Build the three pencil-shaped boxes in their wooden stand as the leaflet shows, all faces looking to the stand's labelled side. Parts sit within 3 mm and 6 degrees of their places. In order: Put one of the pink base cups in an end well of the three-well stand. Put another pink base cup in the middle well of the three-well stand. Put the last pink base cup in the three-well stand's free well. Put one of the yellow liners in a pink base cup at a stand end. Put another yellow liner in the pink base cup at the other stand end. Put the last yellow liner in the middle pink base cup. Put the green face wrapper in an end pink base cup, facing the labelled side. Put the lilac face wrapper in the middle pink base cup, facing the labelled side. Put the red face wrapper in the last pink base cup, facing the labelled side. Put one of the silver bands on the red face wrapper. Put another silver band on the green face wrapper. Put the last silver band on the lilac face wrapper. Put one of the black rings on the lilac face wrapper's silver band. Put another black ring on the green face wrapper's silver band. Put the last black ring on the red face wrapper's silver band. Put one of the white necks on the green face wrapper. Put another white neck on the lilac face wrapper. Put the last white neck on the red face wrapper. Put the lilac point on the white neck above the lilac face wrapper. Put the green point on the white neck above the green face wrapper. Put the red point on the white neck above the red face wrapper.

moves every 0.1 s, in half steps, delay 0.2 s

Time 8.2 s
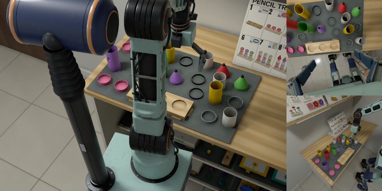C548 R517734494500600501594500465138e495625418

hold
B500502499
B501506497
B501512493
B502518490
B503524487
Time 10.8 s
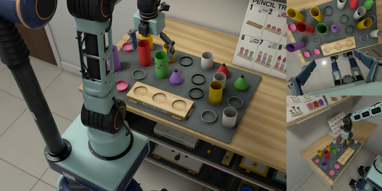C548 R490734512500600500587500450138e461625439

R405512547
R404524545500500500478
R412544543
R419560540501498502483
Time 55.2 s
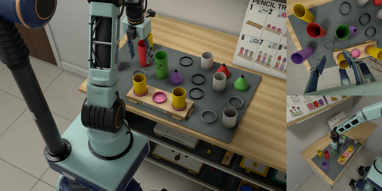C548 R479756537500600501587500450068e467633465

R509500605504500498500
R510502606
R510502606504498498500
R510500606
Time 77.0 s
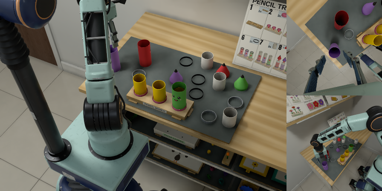C548 R446752560500600499558500418072e454643482

hold
R500502500
R500502500
hold
hold
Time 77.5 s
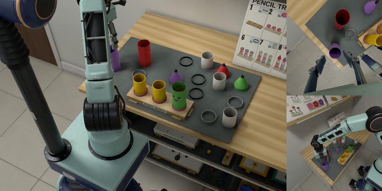C548 R446753560500600500558500418072e454643482

hold
R501506497
R502514495
R502530495
R501542497
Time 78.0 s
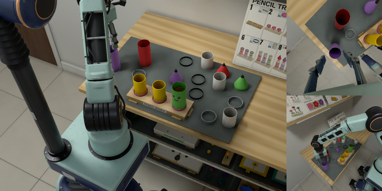C548 R446754560500600500558500418072e454643482

R500544500
R500540500
R499530498
R500518500
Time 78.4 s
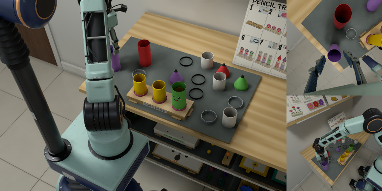C548 R446762559500600500558500418072e454646485

R500508500
R500504500
hold
hold
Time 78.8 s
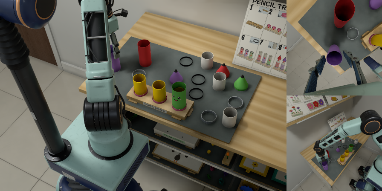C548 R446766559500600500558500418072e454647487

R500500500500500500481
hold
hold
hold
hold
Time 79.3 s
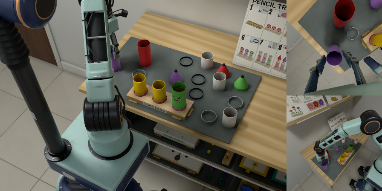C548 R446767559500600500558500418063e454647487

hold
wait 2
R502486499
R506468495500498500500
R519440480500494500500
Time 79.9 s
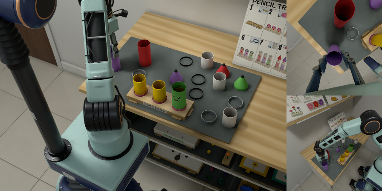C548 R446766559500600500558500418054e454647487

R533418463500490500500
R545412451500486500500
R553416445498486501500
R558420442497484499500
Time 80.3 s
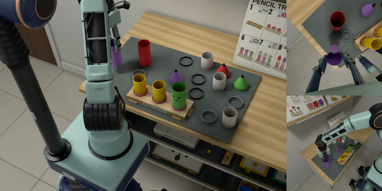C548 R451752554500600501562501422054e456641479

R561428439497482499500
R566446430498480501500
R573468422498480501500
R576486420499480498500
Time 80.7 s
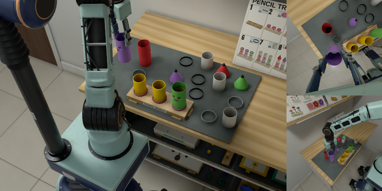C548 R464736540500600501572501430054e460631462

R576496420499478498500
R578500419497478499500
R578500419497478499500
R571500427497480499500
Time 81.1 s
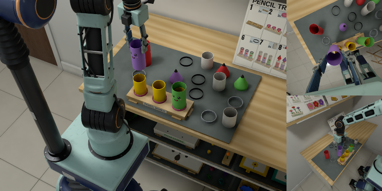C548 R480733522500600501582501443054e461626446

R563500433497482499500
R547502450498486501500
R526504471500492500500
R513508489
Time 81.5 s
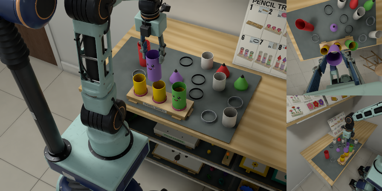C548 R494733507500600500589501455054e461624437

R504512496
R502510499497500499500
R501506502
hold
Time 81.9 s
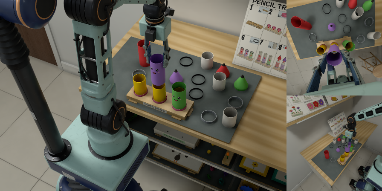C548 R497735504500600500590501457054e461624435

hold
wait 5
R500506500
R500512500
R500514500
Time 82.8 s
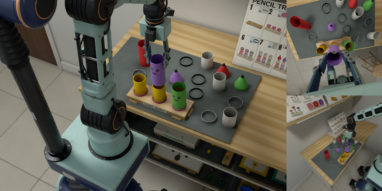C548 R497736505500600500590500457054e461624436

R499514498
R499514498500498500500
R500514500
R500512500
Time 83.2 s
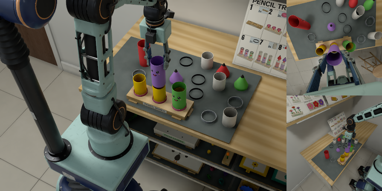C548 R497738505500600500590500457054e462624438

R500512500
R500516500
R500524500
R500534500
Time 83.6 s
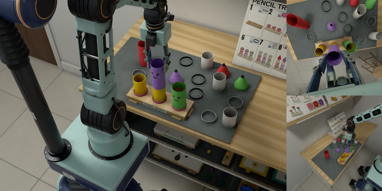C548 R497741504500600500591500458054e462625439

R498542501
R498544501
R500540500
R499532498
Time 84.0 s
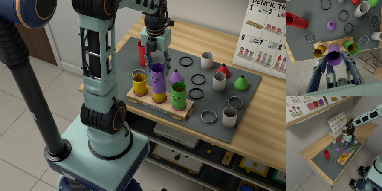C548 R497748505500600500591500458054e464625443

R500526500
R500520500
R500518500
R500514500
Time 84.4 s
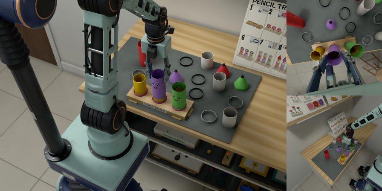C548 R497756505500600500591500458054e466627448

R500512500
R500516500
R500520500
R500516500
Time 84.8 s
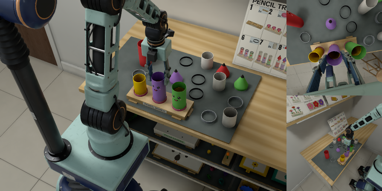C548 R497759505500600500591500458054e468628450

R500512500
hold
hold
hold
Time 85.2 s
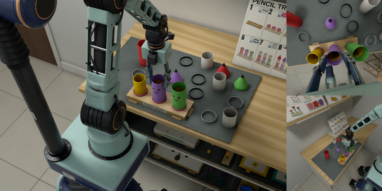C548 R497763505500600500591500458054e469628452

R500500500500500500513
hold
hold
hold
R500494500
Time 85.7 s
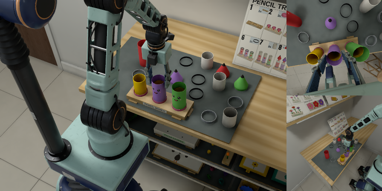C548 R497763505500600500591500458063e469628452

R500480500
R499460503500498500500
R499442507500492500500
R495446518500478500504
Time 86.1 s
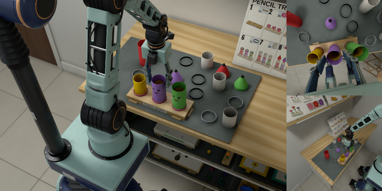C548 R497761505500600500591500458067e468628451

R492468533500462500500
R490488543500450500500
R488498548500442500500
R486500549500440500500
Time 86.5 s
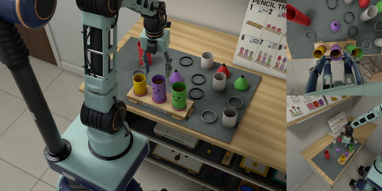C548 R496751508500600500596500473071e466626447

R487500551500440500500
R487500551501438502500
R487502551501438502500
R487500551500438500500
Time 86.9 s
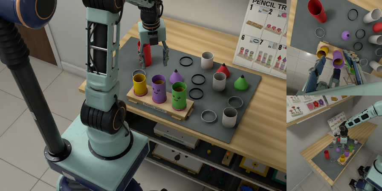C548 R493750519500600500598500518071e468629453

R487500551500440500500
R487500551503440501500
R487500551503438501500
R486500549500440500500
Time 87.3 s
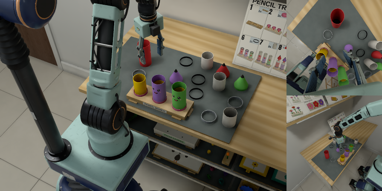C548 R490750530500600499580501560071e471632460

R487500551500440500500
R487502551503438501500
R487500551503438501500
R487500551502438499500
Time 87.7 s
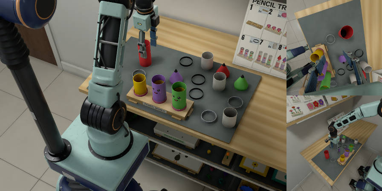C548 R488750541500600499545501589071e475636467

R487500551500438500500
R486500549501440502500
R487500551503440501500
R488500548502444499500
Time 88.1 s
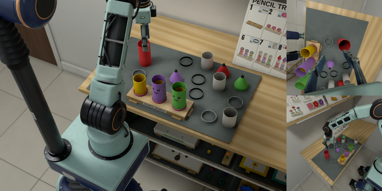C548 R485750552500600499499501600071e478641475

R489502541500452500500
R492504529501466502500
R495506516503478501500
R499510507502490499500
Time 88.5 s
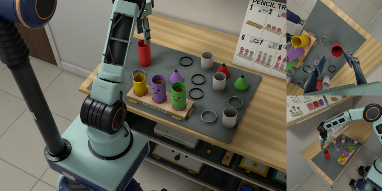C548 R483750562500600499459501591071e481648482

R499512503
R501510502
R500506500
R500504500
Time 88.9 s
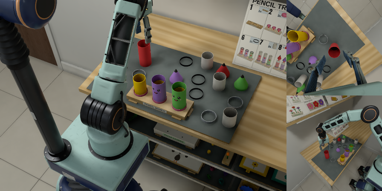C548 R482752565500600500449500586071e482650484

hold
hold
hold
R499506498
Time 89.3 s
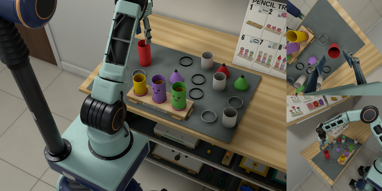C548 R482753565500600500450500586071e482650484

R496516497
R496530497
R497542499
R500546500
R500542500
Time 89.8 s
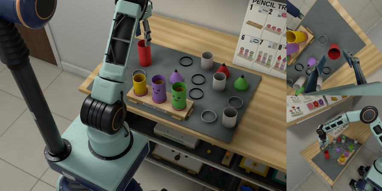C548 R481757564500600500450500586071e482651485

R500530500
R500518500
R500508500
hold
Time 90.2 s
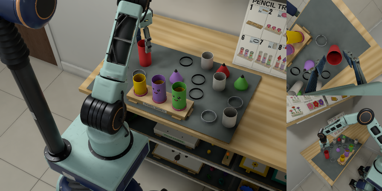C548 R481766564500600500450500586071e483654487

hold
R500500500500500500481
hold
hold
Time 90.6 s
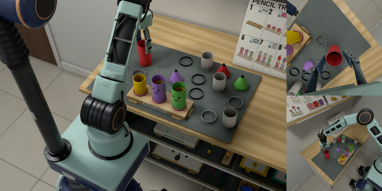C548 R481767564500600500450500586071e483654488

hold
hold
hold
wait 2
R502488499
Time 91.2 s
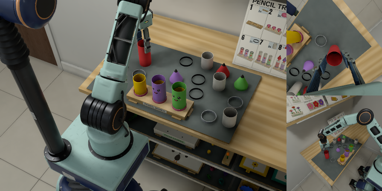C548 R481767564500600500450500586054e483654488

R501470497500504500500
R499438489500516500500
R498412479500530500500
R497400468500542500500
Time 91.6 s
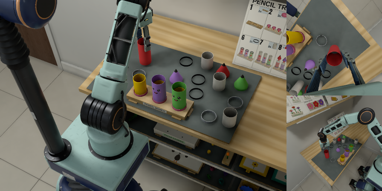C548 R481762564500600500452500588054e483653487

R497402463500552500500
R496412460498558501500
R497426457498562501500
R497456457498560501500
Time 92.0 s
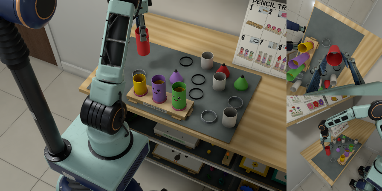C548 R481741557500600501484499599054e478642476

R497480457498562501500
R497496457497560499500
R497500459497560499500
R497500457498560501500
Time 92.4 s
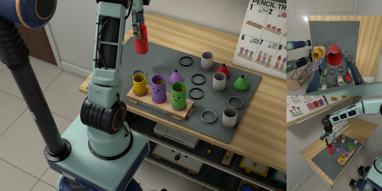C548 R480733548500600501530499595054e472634465

R497500457500560500500
R498500456500562500500
R497498457498562501500
R497498457498560501500
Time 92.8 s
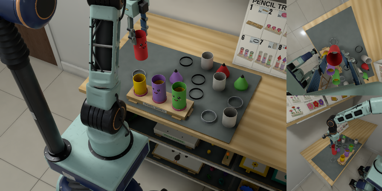C548 R479733538500600501569499573054e468631458

R496500455497560499500
R497500457499560498500
R497500457500562500500
R497500457498560501500
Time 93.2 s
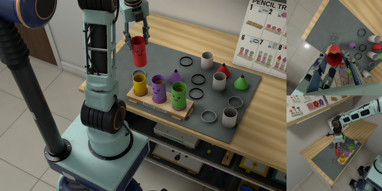C548 R478733529500600500594500534054e464627451

R497500457498560501500
R497500463500552500500
R498500470500544500500
R499502480498530501500
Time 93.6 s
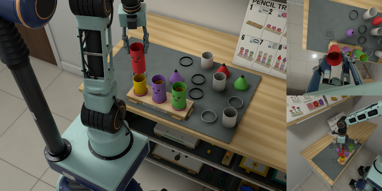C548 R477733520500600501599500489054e461625443

R499506489498516501500
R500508496497508499500
R501510497
R500508500500500500500
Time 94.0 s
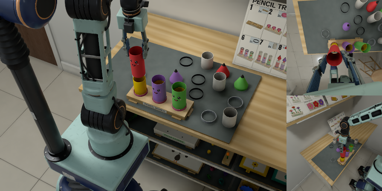C548 R477734516500600500595500470054e460625439

R500506500
hold
hold
hold
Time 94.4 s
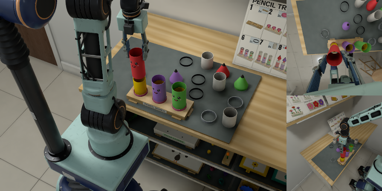C548 R477736516500600500595500470054e460625440

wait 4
R500506500
R500510500
R500514500
R500514500
R497514499
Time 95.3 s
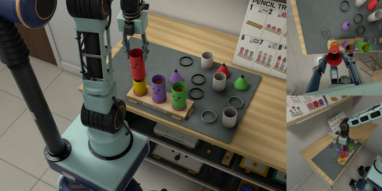C548 R477737516500600500595500470054e460625441

R497512499503500501500
R500512500
R502512499
R500518500
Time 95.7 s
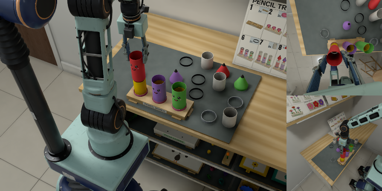C548 R477740516500600500595500470054e461625442

R500524500
R500534500
R500542500
R500542500
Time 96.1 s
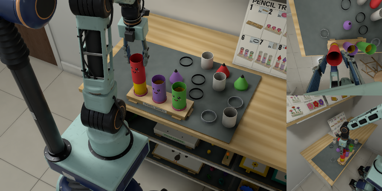C548 R477744516499600501595501470054e461625443

R500540500
R498534501
R498528501
R500520500
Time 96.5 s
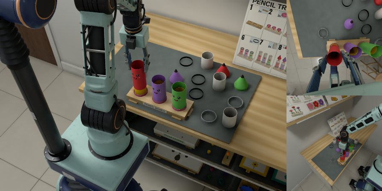C548 R477753516500600501595501470054e463627449

R499518498
R500514500
R500512500
R500516500
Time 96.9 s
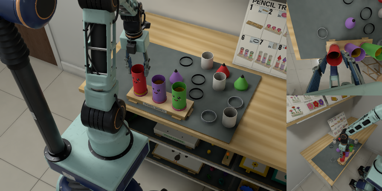C548 R477758516499600501595501470054e465628452

R500520500
R500518500
R500512500
hold
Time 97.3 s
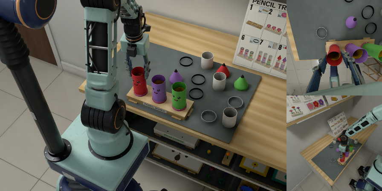C548 R477761516499600501595501470054e465629455

R500502500
hold
hold
R500500500500500500513
hold
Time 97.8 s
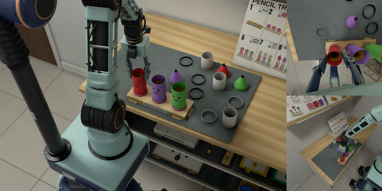C548 R477763516500600501595501470054e466629456

hold
hold
R500494500
R500480500
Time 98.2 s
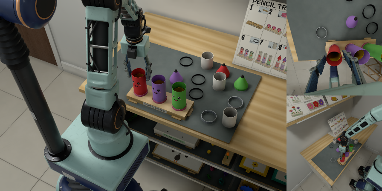C548 R477763516500600501595501470067e466629456

R499462503500498500500
R500442509500494500500
R499444525500486500508
R495466549498472501500
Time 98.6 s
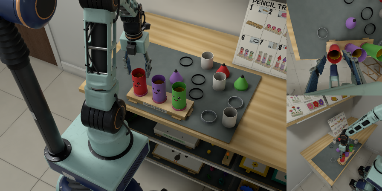C548 R477757516500600501596501471067e465628453

R493494572497458499500
R492514591499448498500
R491538589500450500500
R492564580500456500500
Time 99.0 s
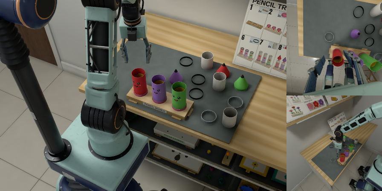C548 R476751528500600500600500495075e465629456

R495584558502466499500
R496594533503480501500
R496586515503490501500
R499566507
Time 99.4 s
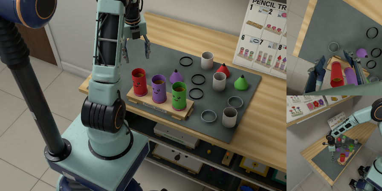C548 R475766543500600499597500524075e471639474

R500546500
R501528497
R502512499
R500506500
